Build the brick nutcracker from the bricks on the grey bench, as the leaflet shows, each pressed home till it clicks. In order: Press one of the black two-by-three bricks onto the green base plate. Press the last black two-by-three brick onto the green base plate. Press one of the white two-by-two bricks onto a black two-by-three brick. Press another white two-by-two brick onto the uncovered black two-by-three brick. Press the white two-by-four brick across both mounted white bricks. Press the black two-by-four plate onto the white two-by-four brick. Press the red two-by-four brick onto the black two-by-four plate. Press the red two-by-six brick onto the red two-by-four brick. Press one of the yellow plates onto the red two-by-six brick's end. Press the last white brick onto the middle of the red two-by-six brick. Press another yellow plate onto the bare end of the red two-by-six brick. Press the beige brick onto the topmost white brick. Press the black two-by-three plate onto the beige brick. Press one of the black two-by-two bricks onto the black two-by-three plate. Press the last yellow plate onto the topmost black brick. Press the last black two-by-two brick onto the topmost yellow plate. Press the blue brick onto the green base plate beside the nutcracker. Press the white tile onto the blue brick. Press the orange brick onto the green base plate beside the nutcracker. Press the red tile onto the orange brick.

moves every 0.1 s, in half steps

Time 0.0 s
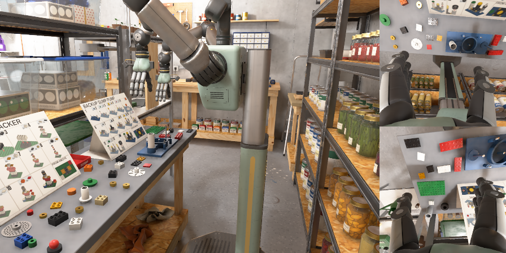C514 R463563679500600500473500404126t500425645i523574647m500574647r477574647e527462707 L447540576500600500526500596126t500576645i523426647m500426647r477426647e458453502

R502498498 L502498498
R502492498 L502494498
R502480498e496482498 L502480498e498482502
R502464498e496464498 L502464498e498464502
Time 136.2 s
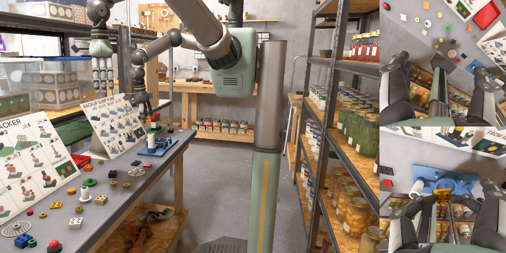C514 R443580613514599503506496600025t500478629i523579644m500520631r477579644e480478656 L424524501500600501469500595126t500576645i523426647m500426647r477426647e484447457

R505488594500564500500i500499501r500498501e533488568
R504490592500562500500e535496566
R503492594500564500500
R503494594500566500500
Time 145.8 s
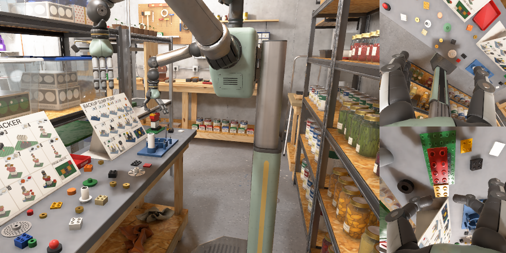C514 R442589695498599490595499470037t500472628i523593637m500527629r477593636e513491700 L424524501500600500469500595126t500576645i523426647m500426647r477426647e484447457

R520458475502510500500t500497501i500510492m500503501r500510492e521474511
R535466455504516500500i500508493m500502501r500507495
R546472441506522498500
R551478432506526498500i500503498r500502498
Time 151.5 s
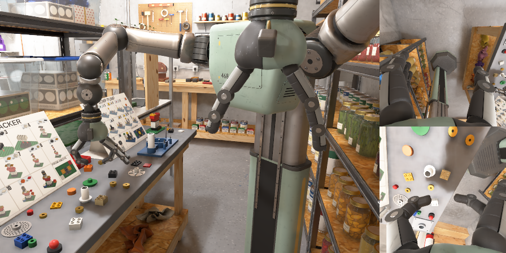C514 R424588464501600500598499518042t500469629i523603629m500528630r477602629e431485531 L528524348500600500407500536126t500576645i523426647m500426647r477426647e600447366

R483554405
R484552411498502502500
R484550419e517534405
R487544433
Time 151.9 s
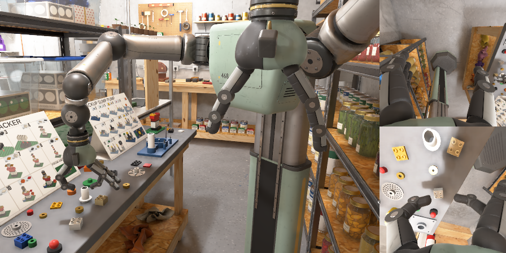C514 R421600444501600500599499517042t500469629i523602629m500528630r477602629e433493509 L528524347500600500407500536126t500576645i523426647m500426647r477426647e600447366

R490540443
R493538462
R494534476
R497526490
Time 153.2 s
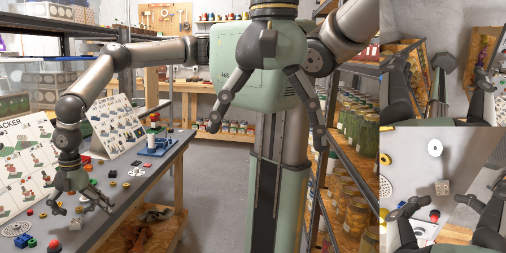C514 R419612434500600499599500517042t500469629i523602629m500528630r477602629e438502496 L528524348500600500407500536126t500576645i523426647m500426647r477426647e600447366

R498514506502500502500
R498522506
R500524504t500503500m500498500
R500522504t500506500m500495500
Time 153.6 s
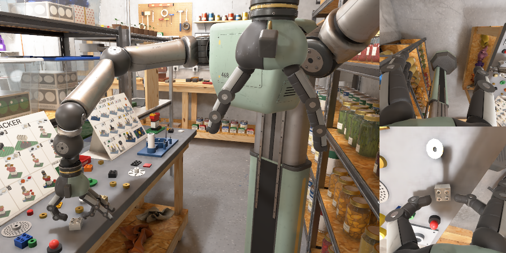C514 R419618434500600501599500517040t500470629i523602629m500528630r477602629e439505494 L528524347500600500407500536126t500576645i523426647m500426647r477426647e600447366

R500516504t500510500m500492500
R500510502t500505500m500499500
Rt500501499i500499501m500497499r500499501
Rt500497500i500500499m500499500r500501500
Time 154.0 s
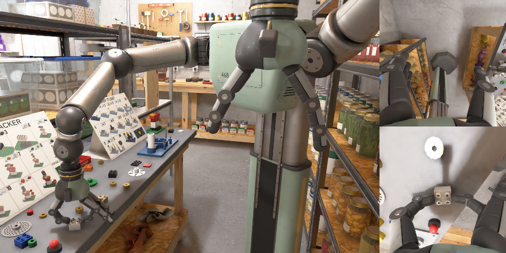C514 R419620434499600501599500517029t500476629i523602630m500523630r477602629e440507493 L528524348500600500407500536126t500576645i523426647m500426647r477426647e600447366

Rt500501500m500495500
R500500504t500503500i500501499
Rt500505500m500496500
Rt500501499m500498499r500499501
Rt500502499i500500499m500495498r500497503
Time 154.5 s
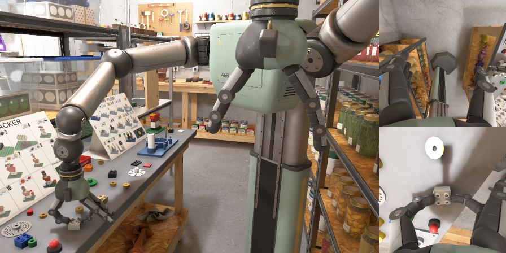C514 R419620434499600501599501517027t500476629i523601631m500521631r477603629e440507494 L528524348500600500407500536126t500576645i523426647m500426647r477426647e600447366

R502498504t500502498i500498501r500496504
R502486504t500503499i500498502m500494498r500496504
R500470502
R502452504500496500500t500504499i500501499r500497502
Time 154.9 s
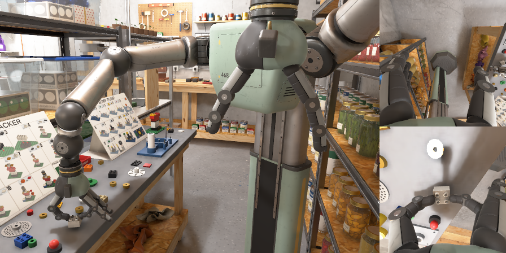C514 R419616434499600501598501517025t500476629i523597634m500519630r477597634e439505494 L528524348500600500407500536126t500576645i523426647m500426647r477426647e600447366

R504438506500488498500t500505498m500494498r500498502
R513424509500476498500t500506498i500498501m500493497r500499501
R521416513500464500500i500499501m500492496r500499500
R525416514500456500500t500507497m500490496r500498501e495432518
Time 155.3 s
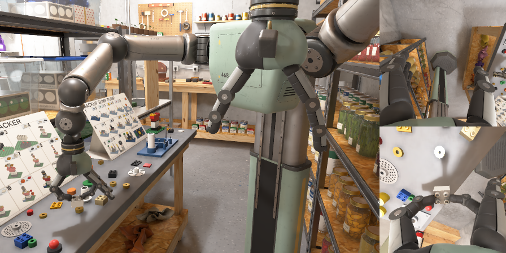C514 R422599436499600500592501538025t500477629i523592638m500520630r477594636e436494500 L528524348500600500407500536126t500576645i523426647m500426647r477426647e600447366

R525418516502454498500i500501500r500498502
R523426516502460498500t500508496i500499500m500489495r500493504
R521436513502466500500i500498501m500488494
R517450511502474500500t500509496i500495503m500487494r500494504
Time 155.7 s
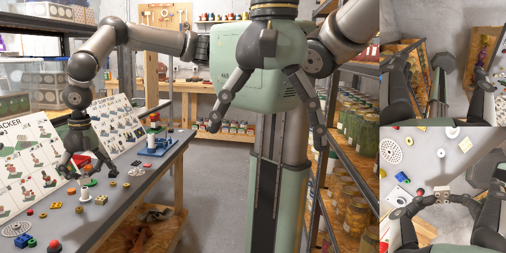C514 R427583438499600501577500564025t500477629i523591638m500520631r477587640e436480505 L528524348500600500407500536126t500576645i523426647m500426647r477426647e600447366

R513460509500484498500i500493504r500493504
R509470507500490498500
R506478506500492500500i500493504r500496502
R504488504i500494503r500497501
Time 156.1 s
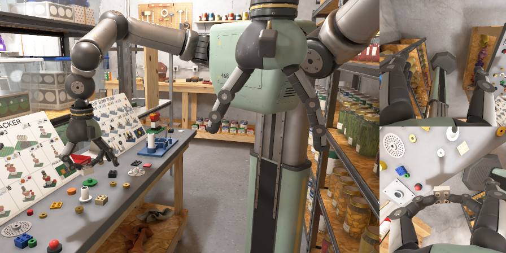C514 R428578439499600501572500570025t500477630i523583643m500520631r477582643e436476507 L528524348500600500407500536126t500576645i523426647m500426647r477426647e600447366

R502496504
Ri500496502r500497501
hold
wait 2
B499498497
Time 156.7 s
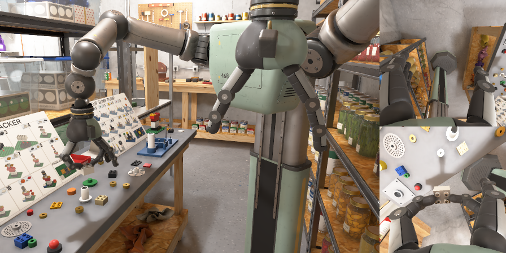C514 R428578440499600501572500569025t500477630i523579645m500520631r477579644e436475507 L528524348500600500407500536126t500576645i523426647m500426647r477426647e600447366

B496491487
B491481473
B486472460
B482465448
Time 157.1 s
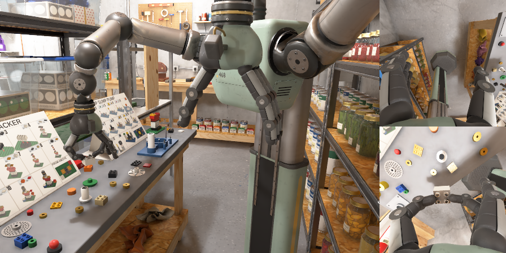C514 R422578463499600501578500562025t500477630i523578645m500520631r477579644e436475526 L513524361500600501411499545126t500576645i523426647m500426647r477426647e589447372

B479459439
B476454432
B474453429
B474453429
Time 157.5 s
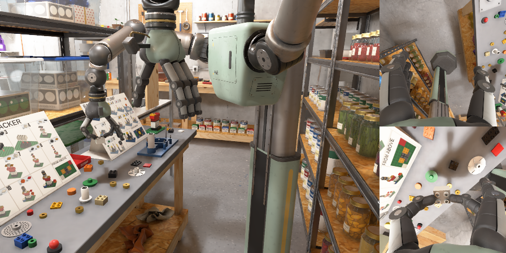C514 R416578510500600501588500547025t500477630i523578645m500520631r477579644e443475572 L487523394500600500420500560126t500576645i523426647m500426647r477426647e562447392

B475454430
B478458436
B481463444
B485470455
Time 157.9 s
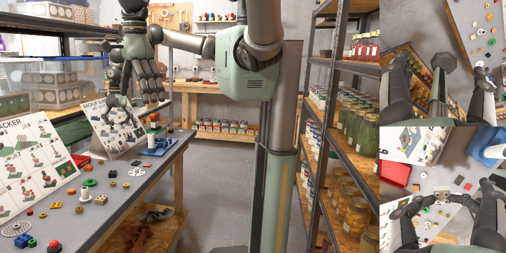C514 R421578565500600500596500527025t500477630i523578645m500520631r477579644e458475616 L466523437500600500435500576126t500576645i523426647m500426647r477426647e539447416

B489479468
B494488482
B499495492
R501498492502500500500 B501492488
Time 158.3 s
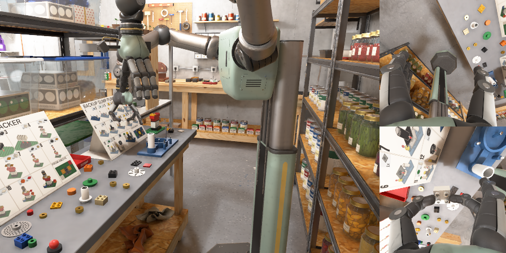C514 R424577577500600501598500522025t500477630i523578645m500520631r477579644e465476630 L462523446500600500439500579126t500576645i523426647m500426647r477426647e533447425

B502481475
B502470461
B503461449
B503453439
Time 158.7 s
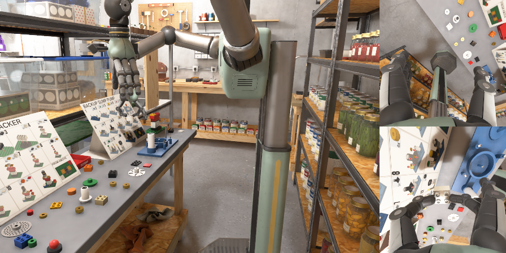C514 R426578610500600501600500509025t500477630i523578645m500520631r477579644e473476653 L446524476500600501450500587126t500576645i523426647m500426647r477426647e517446442

B502449433
B502446429
B502447429
B502449431
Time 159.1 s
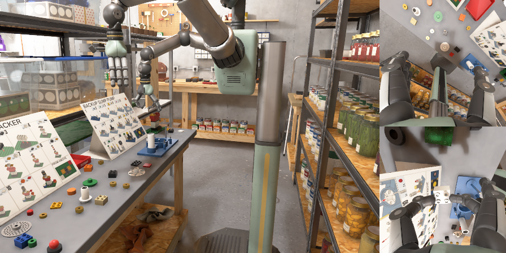C514 R440578663500600501599500487025t500477630i523578645m500520631r477579644e494475694 L431524528500600501470500595126t500576645i523426647m500426647r477426647e493447478

B502454437
B502460446
B502468457
B502477470
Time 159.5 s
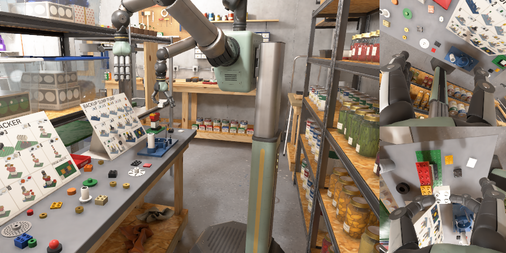C514 R457578699500600500596500472025t500477630i523578645m500520631r477579644e518475723 L427523567500600500485500599126t500576645i523426647m500426647r477426647e480447510

B501488483
hold
hold
hold
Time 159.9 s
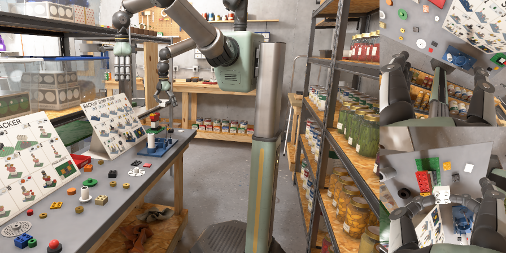C514 R459577701500600501596500471025t500477630i523578645m500520631r477579644e522475727 L427524569500600501486499599126t500576645i523426647m500426647r477426647e478447516

hold
hold
hold
hold
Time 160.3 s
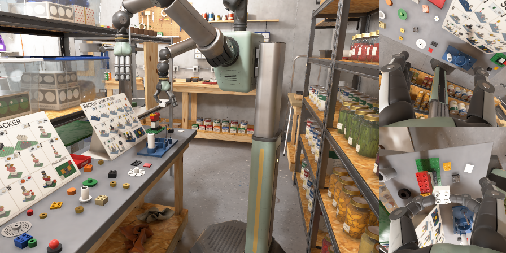C514 R459578702501600501596500470025t500477630i523578645m500520631r477579644e522475727 L427523570500600500486500599126t500576645i523426647m500426647r477426647e478447516

hold
hold
R490498501
R476498504
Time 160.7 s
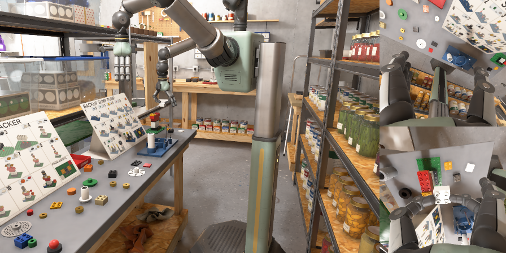C514 R457577702500600501596500471025t500477630i523578645m500520631r477579644e521476727 L427524570500600501486500599126t500576645i523426647m500426647r477426647e478447516

R466500504
R460502505502498502500
R456506503
R460510503
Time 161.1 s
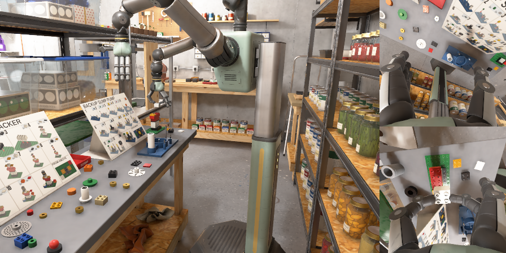C514 R447579702500600502596500471025t500477630i523578645m500520631r477579644e515478720 L427524570500600500486500599126t500576645i523426647m500426647r477426647e478447516

R474518502
R488526503500500502500
R498524502
R502516502
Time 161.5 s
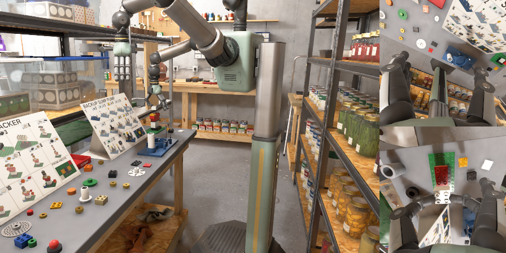C514 R444584703500600502596501471025t500477630i523578645m500520631r477579644e512482717 L427524570500600500486500599126t500576645i523426647m500426647r477426647e478447516

R504508502
hold
R502500500
hold
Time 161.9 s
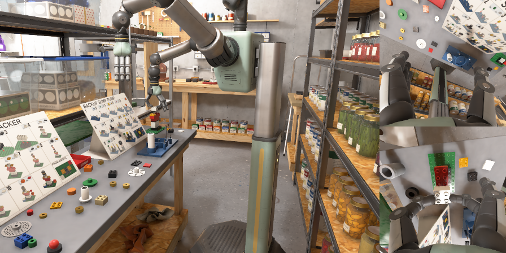C514 R444585703500600502596501471025t500477630i523578645m500520631r477579644e512482717 L427524570500600500486500599126t500576645i523426647m500426647r477426647e478447516

hold
hold
hold
hold
hold
R504498502
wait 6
R502504504t500511494i500499500m500483492
R502512504t500512493m500483491r500499501
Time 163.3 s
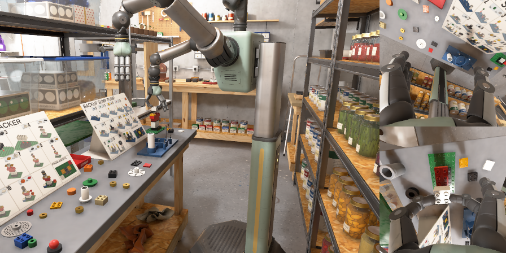C514 R444585703499600502596501471025t500477630i523578645m500520631r477579644e512483717 L427524570500600500486500599126t500576645i523426647m500426647r477426647e478447516

R504520502m500482491
R504522502
R504518502
R504512500
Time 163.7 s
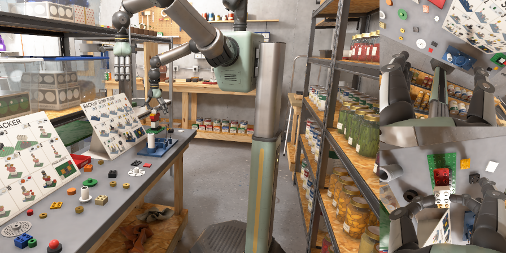C514 R444590703500600502596501471025t500477630i523577645m500520631r477578645e511486717 L427524570500600500486500599126t500576645i523426647m500426647r477426647e478447516

R504510500t500513493m500481490
R504510502
R504512502
R506520504
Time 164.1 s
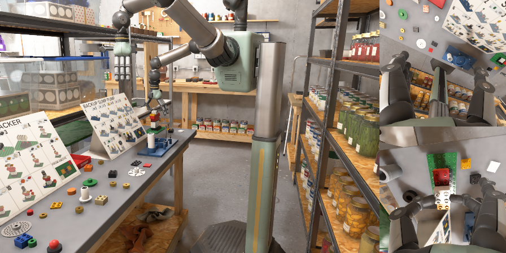C514 R444591703499600502596501471025t500477629i523577645m500520630r477578645e511487717 L427524570500600501486499599126t500576645i523426647m500426647r477426647e478447516

R506524504500500498500
R506522504
R508524503
hold
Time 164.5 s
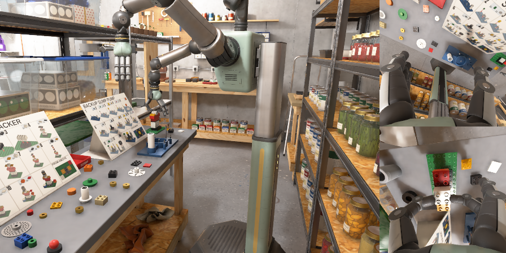C514 R444592703499600502596501471026t500477628i523577645m500520629r477578645e511488716 L427524569500600501486499599126t500576645i523426647m500426647r477426647e478447516

hold
R504508502t500510496m500485494
R502496502500500500500t500503499m500494499
R502494502t500499500m500499500
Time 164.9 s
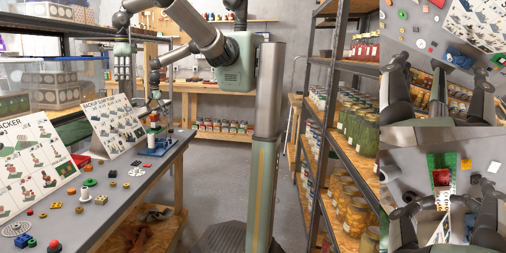C514 R444592704499600502596501471025t500477629i523577645m500520629r477578645e511487717 L426524570500600500486500599126t500576645i523426647m500426647r477426647e477447516

Rm500501500
R506494500t500499500
R506492500t500498500m500502500
R504484500t500496500m500504500
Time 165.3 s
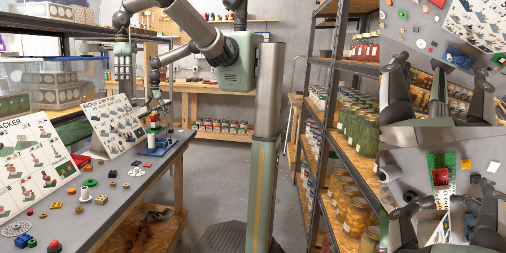C514 R444591703499600502596501471028t500475629i523577645m500521629r477578645e511486717 L427524570500600501486500599126t500576645i523426647m500426647r477426647e478447516

R502474500t500494500i500508496m500506500r500508496
R506462502500506500500i500516491m500506501r500514492
R514460503500514500500t500500501i500517491m500501501r500514492
R532470506498526500500t500499501i500516490m500502501r500513491
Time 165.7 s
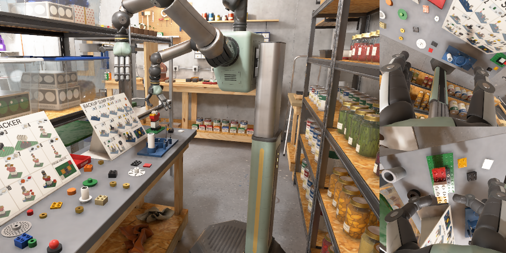C514 R446583704499600502593501464037t500471629i523593637m500526630r477591638e513482719 L427524570500600501486500599126t500576645i523426647m500426647r477426647e478447516

R549484507496538500500i500511492r500512491e531490536
R555498510496550502500t500499500r500510492
R555508510496556500500i500503497
R553520510496558500500i500502498
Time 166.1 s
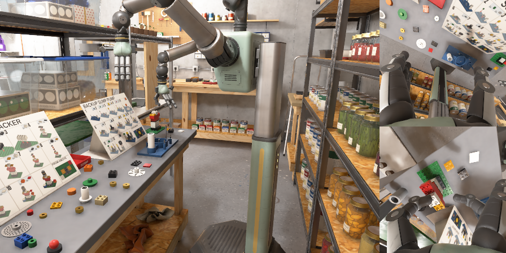C514 R457584706499600500573501431039t500471629i523600631m500527631r477602630e521482729 L427523570500600500486500599126t500576645i523426647m500426647r477426647e478447516

R547528507496560502500i500502498
R538538505496562502500i500504497
R528544506496562502500
R520550505496562502500i500502498
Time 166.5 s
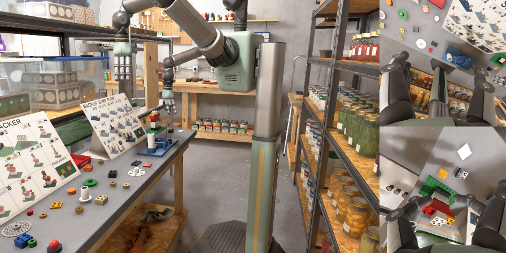C514 R464593707497600498533499406039t500471629i523602629m500527631r477602630e528490736 L427524570500600500486500599126t500576645i523426647m500426647r477426647e478447516

R514550501496560504500
R510550499496556504500e506536506
R508548501498550504500
R506544502498542504500
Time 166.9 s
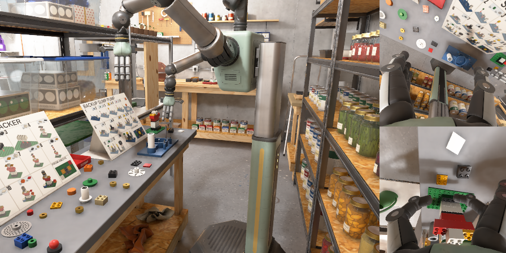C514 R466604707494600498492498400039t500471629i523603629m500527631r477602630e530498738 L427524570500600500486500599126t500576645i523426647m500426647r477426647e478447516

R506540500498536502500
R502536500500528502500
R502532500500520502500
R504524500500512502500
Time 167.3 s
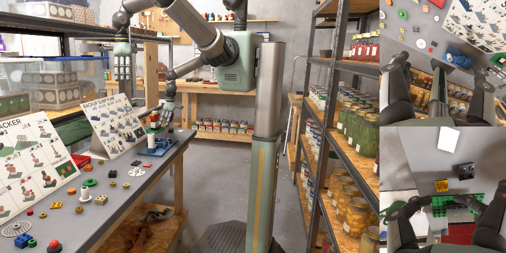C514 R466612707493600499473497404039t500471629i523603629m500527631r477602630e530505737 L427524570500600500486500599126t500576645i523426647m500426647r477426647e478447516

R502516500
R502508500
R502504502
hold
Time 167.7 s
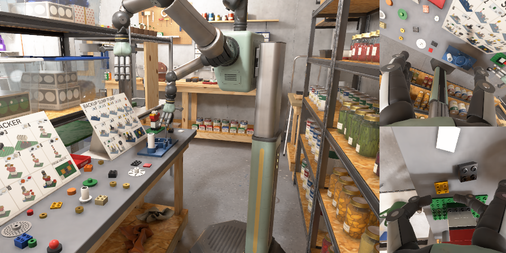C514 R466614708492600499472497404039t500471629i523603629m500527631r477602630e530507737 L427524570500600500486500599126t500576645i523426647m500426647r477426647e478447516

hold
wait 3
R504502498
R504508496498500500500
R504522498
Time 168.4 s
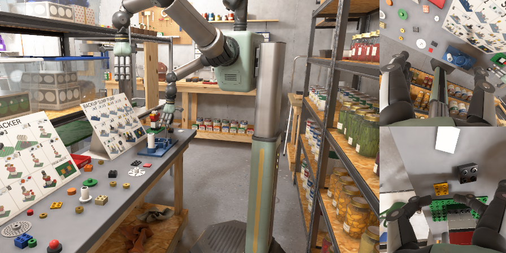C514 R466615707492600498472496404039t500471629i523603629m500527631r477602629e530507737 L427524570500600500486500599126t500576645i523426647m500426647r477426647e478447516

R502532500
R502532500
R502522500t500502500m500498500
R502514500t500505500m500495500
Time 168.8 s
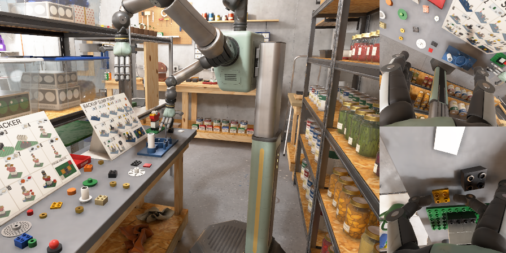C514 R466622707492600498472496404037t500471629i523603629m500526630r477602630e529511736 L427524570500600500486500599126t500576645i523426647m500426647r477426647e478447516

R502506500t500505500
Rt500504500m500495500
Rt500503500m500495500
Rt500503500m500495500
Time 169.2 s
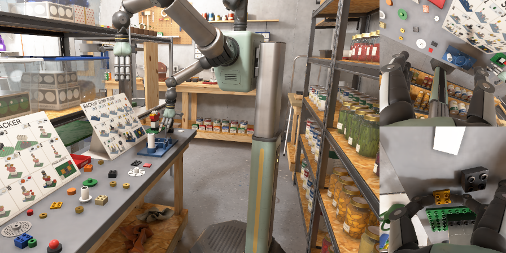C514 R466622707492600498472496404027t500476629i523603629m500520631r477602630e529512735 L427524570500600500486500599126t500576645i523426647m500426647r477426647e478447516

Rt500503500
Rt500500499i500499501m500497499
Rt500501498i500496503m500495497r500496503
Ri500494505r500494505
R502488500t500503499i500494505m500494498r500494505
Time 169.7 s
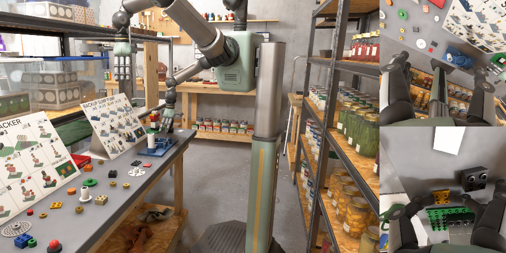C514 R466622707492600498472496404026t500476628i523598633m500519630r477598633e529512735 L427524570500600500486500599126t500576645i523426647m500426647r477426647e478447516

R502472500i500495504r500495504
R502454502500492500500t500504499i500495504r500495504e503466508
R504444504500482500500t500506498i500495503m500493498r500495504
R503438508500468500500i500495503m500492497r500495504
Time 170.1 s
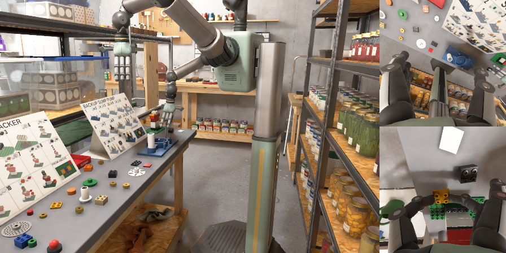C514 R466612707492600498482496402025t500476629i523592637m500519631r477593637e530506737 L427524570500600500486500599126t500576645i523426647m500426647r477426647e478447516

R501438516500454500500t500507497i500495503m500491496
R498440524500444500500i500495503m500489495r500498501
R496446530500442498500t500508497i500494503
R490450535500440498500i500494503m500488494r500499500
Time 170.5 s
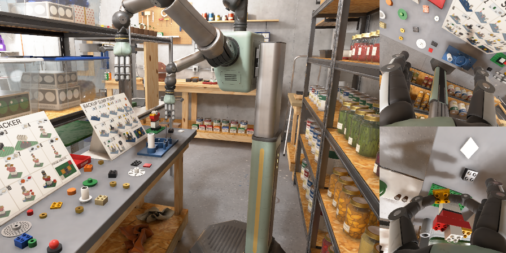C514 R465599713494600495524496403025t500476629i523586641m500519631r477589639e532496740 L427524570500600500486500599126t500576645i523426647m500426647r477426647e478447516

R486452535500438500500t500509496i500495503m500487494r500496502
R480456531502438500500i500496502m500486493r500494504e481460483
R472460526502438500500i500496503r500493504
R465462516500440500500
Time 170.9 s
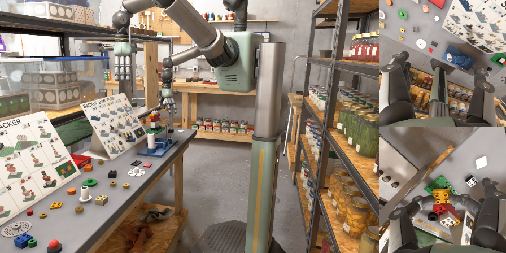C514 R459590719497600493566497425025t500476630i523581644m500519631r477583643e530488737 L427524570500600500486500599126t500576645i523426647m500426647r477426647e478447516

R462464507500444500500i500497502
R462470495502448500500r500497501
R463476483502454500500
R468484474500462500500r500497501
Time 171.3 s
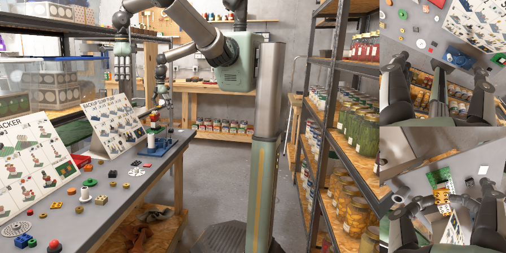C514 R451585717500600492589497454025t500476630i523579645m500519631r477579644e522483729 L427524570500600500486500599126t500576645i523426647m500426647r477426647e478447516

R474488472500468500500
R482498473500474500500
R488504477500480502500
R495510486
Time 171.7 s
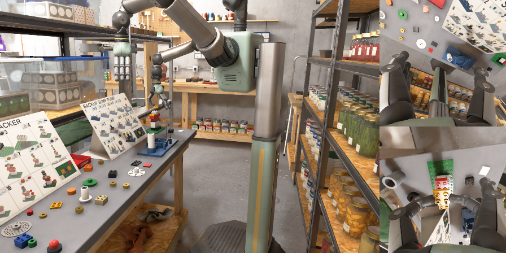C514 R446585711501600492596497471025t500476630i523579645m500519631r477578645e516483723 L427524570500600500486500599126t500576645i523426647m500426647r477426647e478447516

R502512496
R504510502500500500500
hold
hold
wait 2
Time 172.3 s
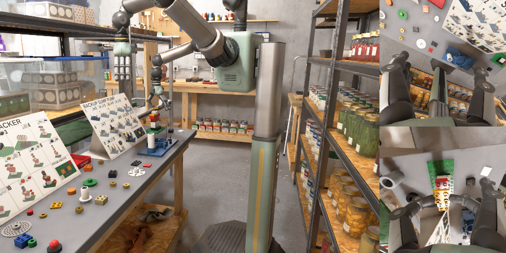C514 R446587711501600492596497471025t500476630i523579645m500519631r477578645e515484722 L427524570500600500486500599126t500576645i523426647m500426647r477426647e478447516

hold
hold
R504500502502500502500t500510495m500485492
R506504502502502504500
R506508502
